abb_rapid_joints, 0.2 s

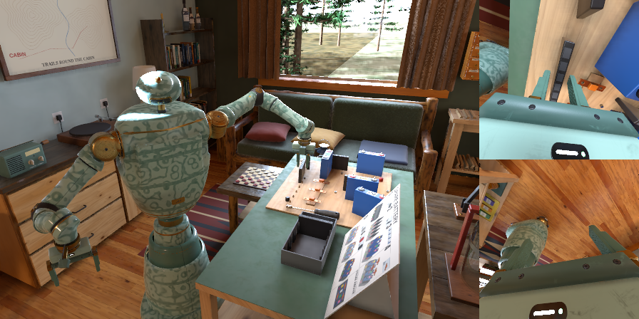R joints 16 51 3 112 164 164 124, 374 -430 50, -9 0 -100, 0 -100 0, 110. L joints 65 118 -86 96 124 -74 -54, 200 665 86, 1 0 -100, 77 64 1, 35. Torso joints 311. Base. Camera 1326 -372 802, -79 46 -41, 51 86 -2
T_ROB_R: MoveAbsJ [15.7,51.0,2.6,112.3,163.5,163.7,123.6], vmax, fine, tool0;
T_ROB_R: g_MoveTo 110.0;
T_ROB_L: MoveAbsJ [65.1,117.7,-85.8,96.0,124.5,-74.4,-53.8], vmax, fine, tool0;
T_ROB_L: g_MoveTo 35.0;
Set_torso [310.6];
Set_base [0.0,0.0,0.0];

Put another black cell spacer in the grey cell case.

T_ROB_L: MoveAbsJ [65.2,117.8,-86.0,96.1,124.4,-74.3,-53.9], vmax, fine, tool0;
T_ROB_L: g_MoveTo 0.0;
